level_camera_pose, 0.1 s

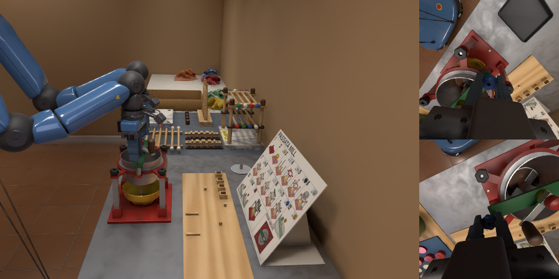R -211 437 928, 1 100 1, 11 -1 99, 25. L -234 442 1143, 3 100 1, 80 -3 60, 25. Base. Camera 683, 2 37 93, 100 -4 0
R447609482501600501511499599025 L442611536503600501580497560025 B500500500

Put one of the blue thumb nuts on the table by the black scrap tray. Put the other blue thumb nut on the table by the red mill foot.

R446612475501600501529498596009 L436615542508600501593492535009
